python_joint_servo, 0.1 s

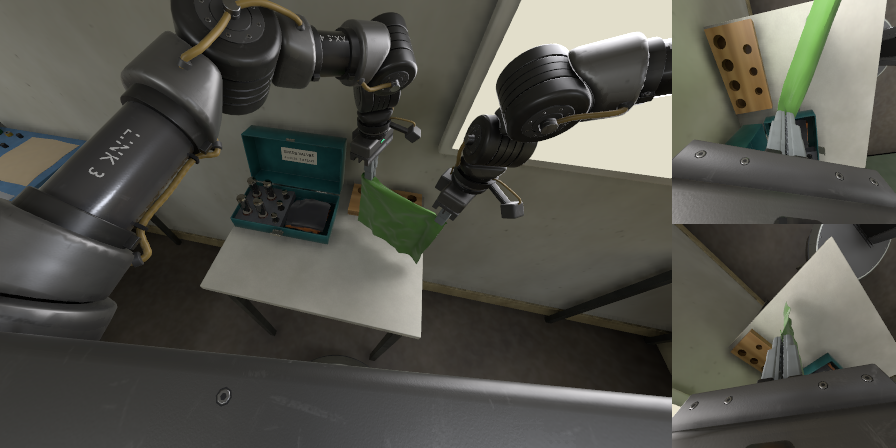R joints 117 28 -121 122 -61 8 -50, 463 -201 258, 6 3 -100, -77 64 -3, 2. L joints 106 -13 -117 57 -68 31 41, 591 -41 256, -1 -6 -100, -85 52 -2, 1. Torso joints 828. Base. Head 5 55. Camera 122 6 693, 57 5 -82, 9 -100 0
right.servo_j([2.050, 0.494, -2.112, 2.135, -1.070, 0.139, -0.874])
right.gripper.move(0.002)
left.servo_j([1.848, -0.219, -2.048, 0.998, -1.191, 0.546, 0.720])
left.gripper.move(0.001)
torso.move(0.828)
base.move(0.000, 0.000, 0.000)
head.move(0.086, 0.959)

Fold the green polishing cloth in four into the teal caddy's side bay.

right.servo_j([2.027, 0.491, -2.122, 2.136, -1.069, 0.102, -0.875])
right.gripper.move(0.003)
left.servo_j([1.828, -0.207, -2.036, 1.021, -1.167, 0.496, 0.740])
left.gripper.move(0.003)
head.move(0.087, 0.959)
